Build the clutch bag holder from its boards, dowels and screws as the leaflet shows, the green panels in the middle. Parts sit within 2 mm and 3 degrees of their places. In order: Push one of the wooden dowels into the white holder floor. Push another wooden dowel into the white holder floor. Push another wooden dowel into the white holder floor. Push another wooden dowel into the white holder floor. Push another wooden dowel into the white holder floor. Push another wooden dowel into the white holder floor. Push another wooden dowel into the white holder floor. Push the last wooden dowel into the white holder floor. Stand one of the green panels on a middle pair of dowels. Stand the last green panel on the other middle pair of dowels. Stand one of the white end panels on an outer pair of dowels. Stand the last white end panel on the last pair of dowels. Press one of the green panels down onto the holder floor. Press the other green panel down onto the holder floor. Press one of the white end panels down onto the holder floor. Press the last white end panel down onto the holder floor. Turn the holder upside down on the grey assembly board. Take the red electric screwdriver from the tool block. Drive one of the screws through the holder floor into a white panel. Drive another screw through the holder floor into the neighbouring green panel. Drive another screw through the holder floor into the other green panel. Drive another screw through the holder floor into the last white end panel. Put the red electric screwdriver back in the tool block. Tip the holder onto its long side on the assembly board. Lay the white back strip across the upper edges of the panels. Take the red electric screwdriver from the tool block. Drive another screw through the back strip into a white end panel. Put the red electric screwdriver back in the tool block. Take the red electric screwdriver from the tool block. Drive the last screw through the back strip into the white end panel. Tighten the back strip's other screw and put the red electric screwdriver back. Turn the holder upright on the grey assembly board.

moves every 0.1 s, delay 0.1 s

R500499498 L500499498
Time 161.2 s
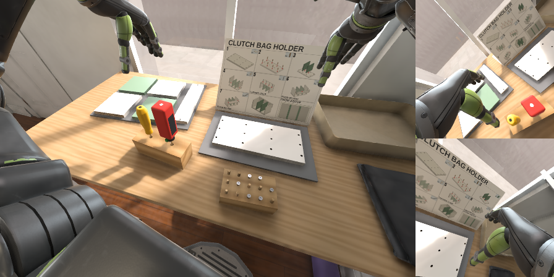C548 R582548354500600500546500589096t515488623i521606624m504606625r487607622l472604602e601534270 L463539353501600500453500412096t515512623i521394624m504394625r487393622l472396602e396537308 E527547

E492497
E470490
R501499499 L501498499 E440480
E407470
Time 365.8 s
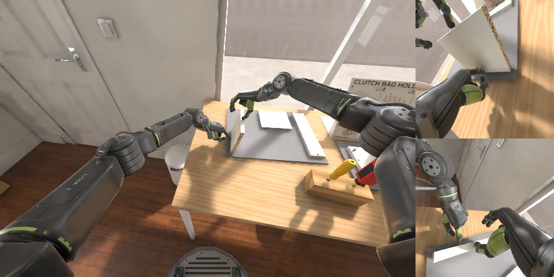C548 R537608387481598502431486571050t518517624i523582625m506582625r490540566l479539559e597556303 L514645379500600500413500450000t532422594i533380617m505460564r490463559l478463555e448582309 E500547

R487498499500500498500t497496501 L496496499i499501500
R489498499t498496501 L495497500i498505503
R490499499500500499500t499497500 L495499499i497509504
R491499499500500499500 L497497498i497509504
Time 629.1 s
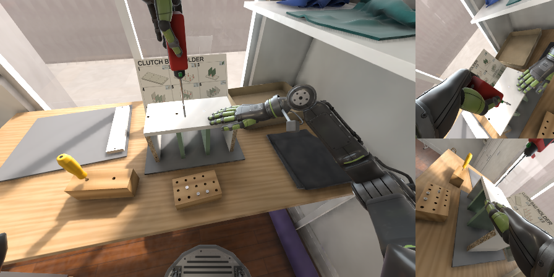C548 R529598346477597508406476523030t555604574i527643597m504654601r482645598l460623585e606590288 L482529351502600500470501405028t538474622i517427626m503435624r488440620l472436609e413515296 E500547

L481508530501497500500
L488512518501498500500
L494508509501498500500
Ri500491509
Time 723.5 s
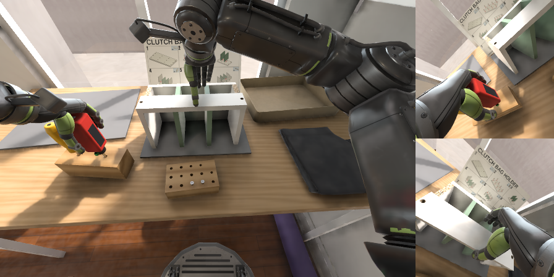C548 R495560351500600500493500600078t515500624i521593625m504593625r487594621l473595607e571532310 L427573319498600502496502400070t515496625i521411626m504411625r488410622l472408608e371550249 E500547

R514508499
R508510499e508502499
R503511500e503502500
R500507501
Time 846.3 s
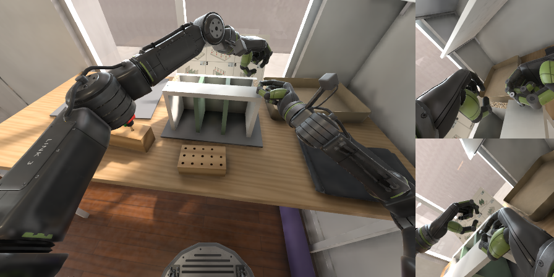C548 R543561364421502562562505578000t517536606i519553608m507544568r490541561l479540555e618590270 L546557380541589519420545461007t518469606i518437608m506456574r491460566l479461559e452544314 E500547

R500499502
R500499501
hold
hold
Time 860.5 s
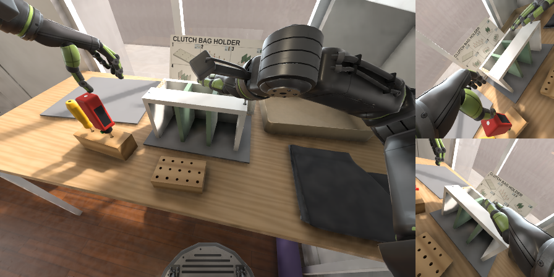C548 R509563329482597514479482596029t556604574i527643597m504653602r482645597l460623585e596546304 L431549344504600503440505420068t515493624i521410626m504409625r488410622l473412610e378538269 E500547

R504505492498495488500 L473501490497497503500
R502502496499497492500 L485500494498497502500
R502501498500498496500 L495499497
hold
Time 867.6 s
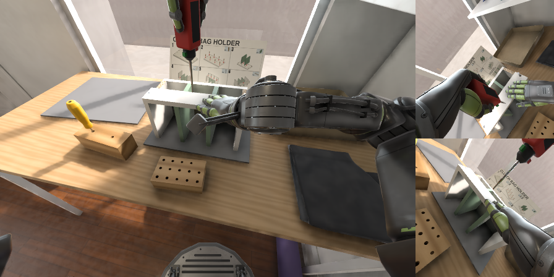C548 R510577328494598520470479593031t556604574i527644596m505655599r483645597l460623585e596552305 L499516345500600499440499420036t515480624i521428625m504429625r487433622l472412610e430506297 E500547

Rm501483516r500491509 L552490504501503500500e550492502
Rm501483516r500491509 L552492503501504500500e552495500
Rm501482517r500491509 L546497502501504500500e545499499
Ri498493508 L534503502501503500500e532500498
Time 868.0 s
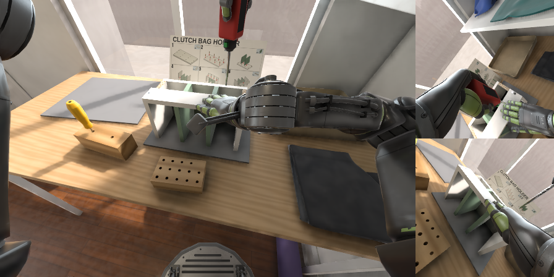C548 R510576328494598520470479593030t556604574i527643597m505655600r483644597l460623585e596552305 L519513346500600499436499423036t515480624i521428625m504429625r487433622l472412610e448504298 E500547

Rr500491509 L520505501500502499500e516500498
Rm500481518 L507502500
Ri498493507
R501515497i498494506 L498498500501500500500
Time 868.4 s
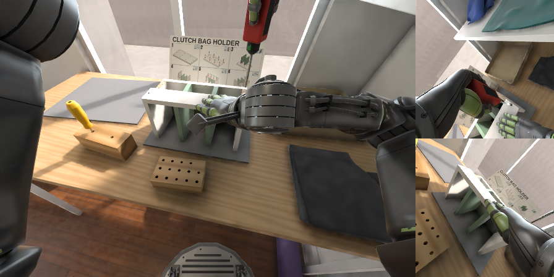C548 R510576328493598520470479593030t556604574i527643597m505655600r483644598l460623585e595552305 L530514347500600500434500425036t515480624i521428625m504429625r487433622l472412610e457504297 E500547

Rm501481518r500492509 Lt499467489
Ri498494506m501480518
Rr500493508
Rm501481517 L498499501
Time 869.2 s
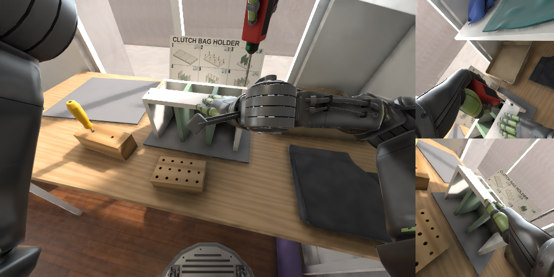C548 R510576328494598521470478593029t556604574i527643598m505654601r483644599l460623585e596552305 L529514347500600500434500425036t514480624i521429625m504429625r487432622l472412610e456504297 E500547

Rm500480518r499494506
Rm500479518 L500500499t502467489
Ri498495505 L501503495
Rr500494506 L502507491
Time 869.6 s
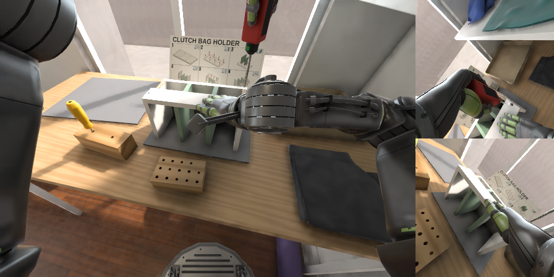C548 R510576328494598521470478593030t556604574i527643597m504654601r482644598l460623585e596552305 L530515346500600500434500425036t514480624i521429625m504429625r487432622l472412610e455504297 E500547

L502509494
Ri498496505m501478519 L501508499
L500504501
Rr500495506
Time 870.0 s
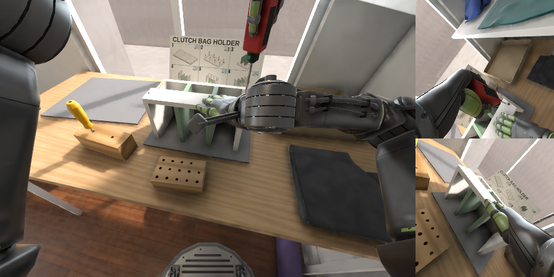C548 R510576328494598521470479593030t556604574i527643597m504654601r482644598l460623585e596552305 L530519345500600500434500425036t514480624i521429625m504429625r487432622l472412610e453506299 E500547

Ri498496504
Rm501477519r500495505
Rr500495505 L499499500
Rm501477520 L499502501
L499504502
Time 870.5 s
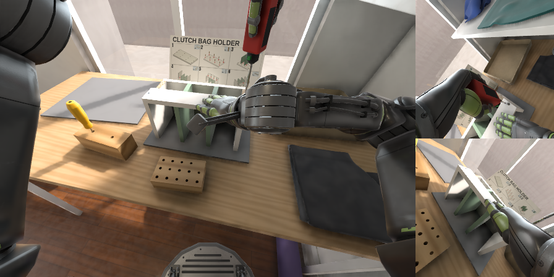C548 R510576328494598520470479593030t556604574i527643597m504654601r482644598l460623585e596552305 L530519345500600500434500425036t514480624i521429625m504429625r487432622l472412610e453506299 E500547

Rm501476520r500495505 L500507502
Ri499496504 L500509502
hold
Rm501475521r500495505
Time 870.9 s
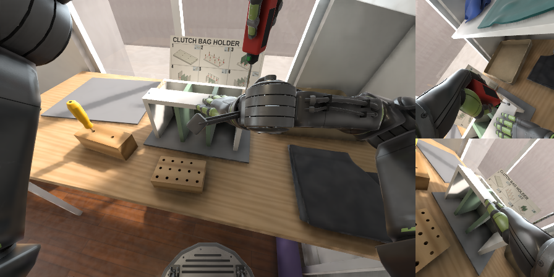C548 R510576328494598520470479593030t556604574i527643597m504654601r482644598l460623585e596552305 L530520346500600501434501425036t514480624i521429625m504429625r487432622l472412610e453506300 E500547

hold
hold
hold
Rm501474521
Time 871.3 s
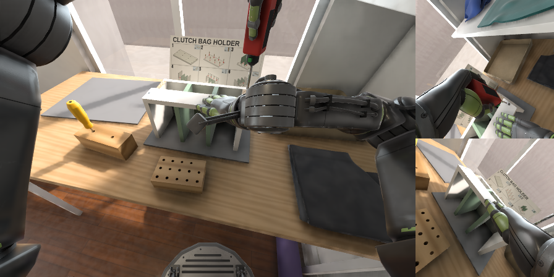C548 R510576328494598520470479593030t556604574i527643597m504654601r482644598l460623585e596552305 L530520346500600501434500425036t517480624i521428625m504430625r487434621l472412610e453506299 E500547

Rr500496505
hold
Rm501474522r500496504 Lt496467489r501504499
Ri499497504 L500504501
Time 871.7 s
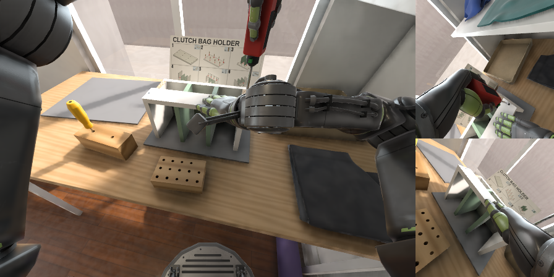C548 R510576328494598520470479593030t556604574i527643597m504654601r482645598l460623585e596552305 L530521346500600500435500424035t519479624i520428625m504430625r488434621l472412610e453506300 E500547

Rm501473522 Lt494467489
hold
Ri499497503
Lt493467489
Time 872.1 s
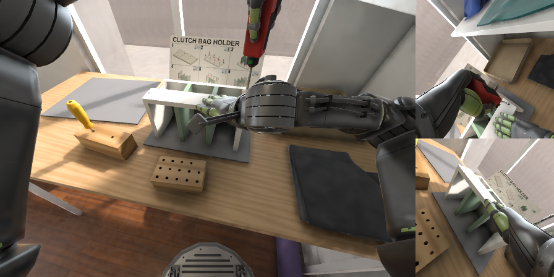C548 R510576328494598520470479593030t556604574i527643597m504654601r482644598l460623585e596552305 L530521346500600500435500424035t519479624i520428625m504430625r488435621l472412610e452506300 E500547

Rm501472522
Lt492467489
hold
Rm501472522 Lt491467489
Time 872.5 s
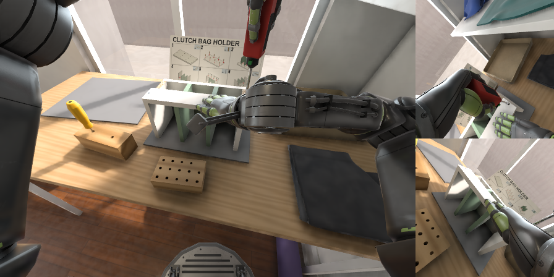C548 R510576328494598520470479593030t556604574i527643597m504654601r482644598l460623585e596552305 L530522346500600500435500424035t519479624i520428625m504430625r488435621l472412610e452507300 E500547

Rm501471523
hold
Lt490467489
Rr500497504
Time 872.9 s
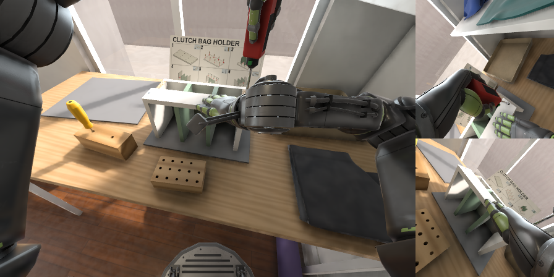C548 R510576328494598521470478593030t556604574i527643597m504654601r482644598l460623585e596552305 L530522346499600500435500424035t518479624i520428625m504430625r488435621l472412610e452507300 E500547

hold
hold
Rr500497503 L499499502t492461485i500523493m501512496r501505498
Rr500498503 L498499502t494455481i500527492m501514495r501506498l501500500
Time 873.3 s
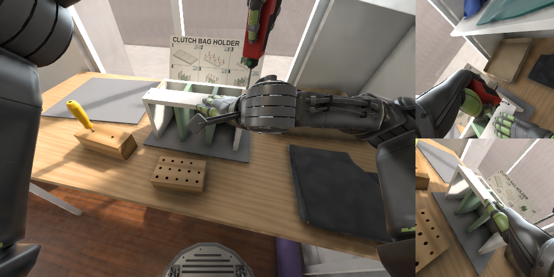C548 R510576328494598521470478593030t556604574i527643597m505654601r483645598l460623585e596552305 L530522346499600500435500424036t517480624i520428625m504430625r488434622l472412610e452507300 E500547

Lt494454480i500527491
Rr500498502 L499499501r501507498
Rr500494506 L499500501
Ri498498502r500495505
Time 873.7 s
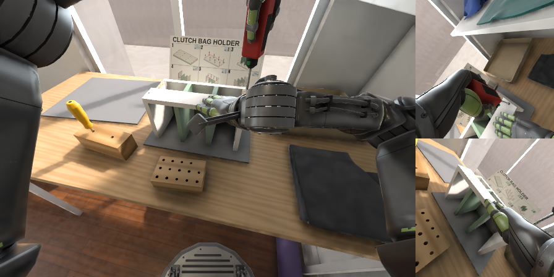C548 R510576328494598521470478593030t556604574i527643597m505654601r483645598l460623585e596552305 L530522346500600500435500424035t516479624i521428625m504429626r488433622l473412610e452507300 E500547

Rr499498502 L500501501
L500502501
hold
hold
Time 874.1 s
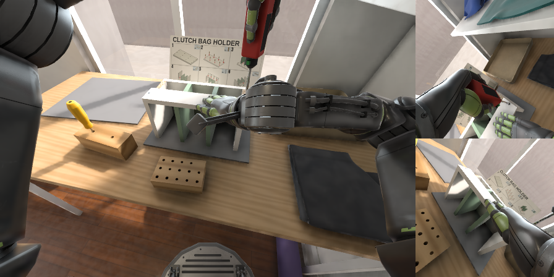C548 R510576328494598520470479593030t556604574i526643597m505654601r482645598l460623585e596552305 L530522346500600500435500424035t515479624i521428625m504429626r488433622l473412610e452507300 E500547

Rm501470523 L499503501
hold
L499504501
hold
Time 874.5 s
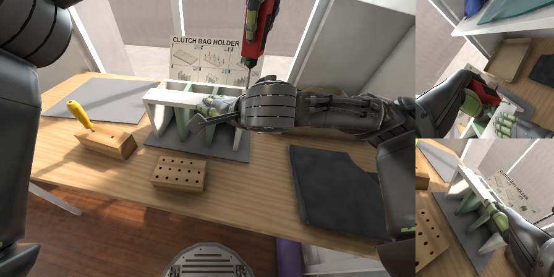C548 R510576328494598520470479593030t556604574i526643597m505654601r482645598l460623585e596552305 L530522346500600500435500424035t515479624i521428625m504429626r488433622l473412610e451507300 E500547

L499505502
Ri499498503
L500506502
hold
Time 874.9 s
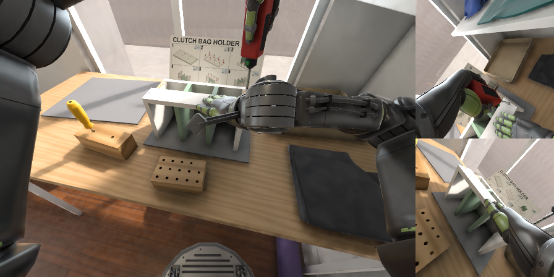C548 R510576328494598520470479593030t556604574i526644597m504654601r482645598l460623585e596552305 L529522346500600500435500424035t514479624i521429625m504429626r488433622l473412610e451507300 E500547

Ri500499501
L500507501
Rr500497502 L500508501
Ri499498502m500470523 L500508502
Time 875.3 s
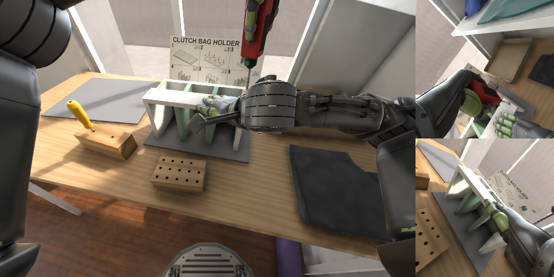C548 R510576328494598520470479593030t556604574i527644597m504654601r482645597l460623585e596552305 L529522346500600501435501424035t514479624i521428625m504429626r488433622l473412610e451507300 E500547

hold
Rr500498502 L500509502
Rr500499501
Ri500498502 L499510502
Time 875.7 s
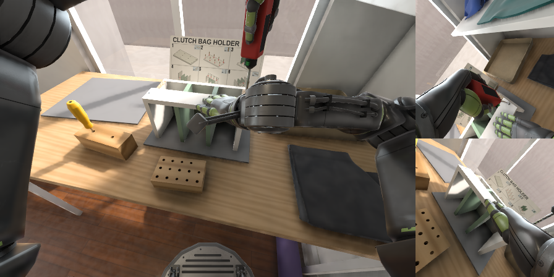C547 R510576328494598520470479593030t556604574i526644597m504654601r482644597l460623585e596552305 L529522346500600501435501424035t514479624i521428625m504429626r488433622l473412610e451507301 E500547

L500510502
Rr500500501
L500510503
Rr500499502 L500511502
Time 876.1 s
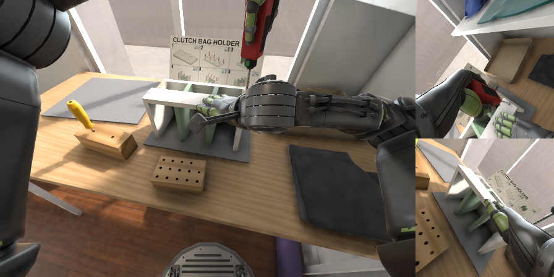C547 R510576328494598520470479593030t556604574i527644596m504655600r482645597l460623585e596552305 L530523346500600501435501424035t515479624i521428625m504429625r488433622l473412610e451507301 E500547

Ri500498503r500497503 L499511503
Rr500497503 Lt506454479l499500500
Rr500497503 L499511503
Ri500498502r500497504 L500511502
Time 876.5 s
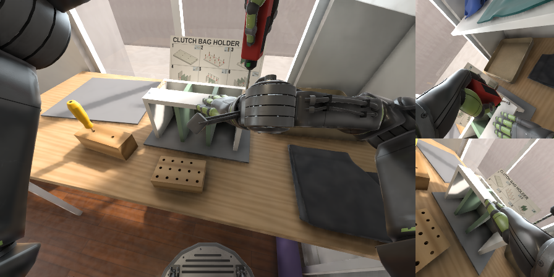C547 R510576328494598520470479593030t556604574i527644597m504654601r482645597l460623585e596552305 L529523347500600501435501424033t527477623i520426625m504432625r488438620l473413610e451508301 E500547

Ri500499501 L501511502t491456480i500531490m500511496r499500500
L500511503
Ri500498502 L500511503t484456481m501508497
Lt482456480
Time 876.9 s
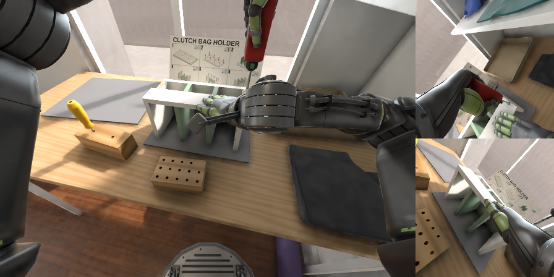C547 R510576328494598520470479593030t556604574i527644597m504654601r482645598l460623585e596552305 L529524347501600500435501424031t532476623i517427625m503434624r487439620l472414610e450508301 E500547

Rr500497503 L500511503
hold
L500511503t481456480i504531489
hold
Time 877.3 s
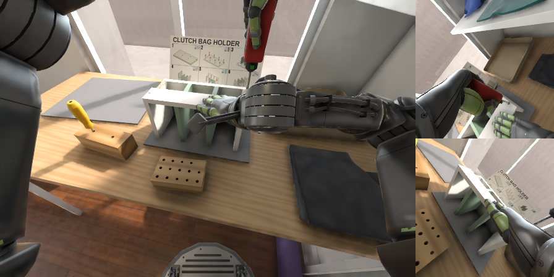C547 R510576328494598520470479593030t556604574i527644597m504654601r482645598l460623585e596552305 L529524347501600500436500423031t531477623i518427625m504434624r487438620l472413610e450508301 E500547

Rr500498503 L500511502
Li501529491
Ri499498503 L501511502
Rr500498502 Le496503502
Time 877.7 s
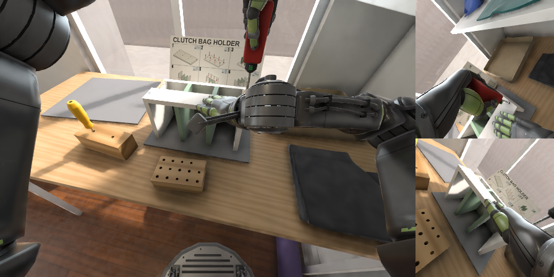C547 R510576328494598520470479593030t556604574i527644597m504654601r482645598l460623585e596552305 L529525347500600500436500423033t529477623i521426626m504433625r487438620l472413610e450508301 E500547

Rr500499501 L501511503
Ri500498502r500498502 L501511503
Rr500499501 L501511502
Rr500498501 L501511502
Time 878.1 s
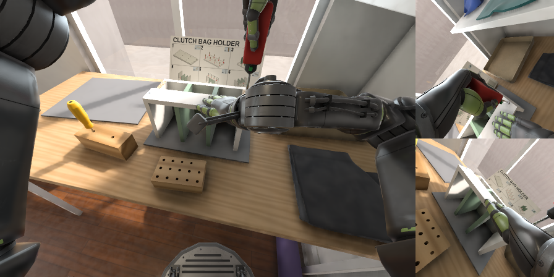C547 R510576328494598520470479593030t556604574i526644597m504654601r482645598l460623585e596552305 L529525347500600500436500423033t529477623i521426626m504433625r487438620l472413610e450508301 E500547

Rr500498502 L500511503
L500511503
Ri500497502r501497503 L501511502
L501511502
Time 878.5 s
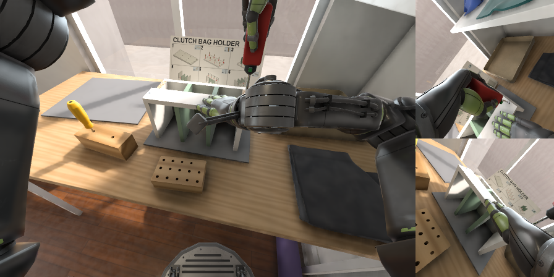C547 R510576328494598520470479593030t556604574i527643597m504654601r482645597l460623585e596552305 L529526347500600500436500423033t529477623i521426626m504433625r487438620l472413610e449508301 E500547

Rm501470523r501498502
Ri500496503r500497503 L501511502
Ri500497503r500497504 L501511502
L500511502
